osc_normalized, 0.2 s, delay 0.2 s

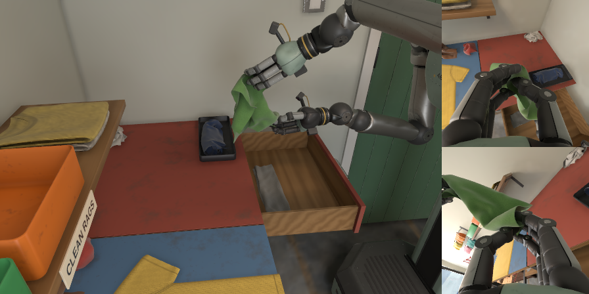R 608 -97 1013, 98 18 2, 13 -62 -77, 0, tips 0 -1 141, 23 0 143, 0 13 148, -23 1 143. L 693 -29 1190, 78 -28 -57, -34 -94 0, 0, tips 0 2 142, 23 1 142, 0 -14 147, -23 0 143. Base. Camera 839 796 1511, -5 -84 -54, -100 8 -3

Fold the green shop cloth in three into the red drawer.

[-0.016, -0.084, 0.118, 0.015, 0.009, -0.023, 1.00, 0.000, 0.000, 0.000, 0.000, 0.000, 0.000, 0.000, 0.000, 0.000, 0.000, 0.000, 0.000, 0.055, 0.007, -0.058, 0.001, 0.003, -0.012, 1.00, 0.000, 0.000, 0.000, 0.000, 0.000, 0.000, 0.000, 0.000, 0.000, 0.000, 0.000, 0.000, 0.000, 0.000, 0.000]
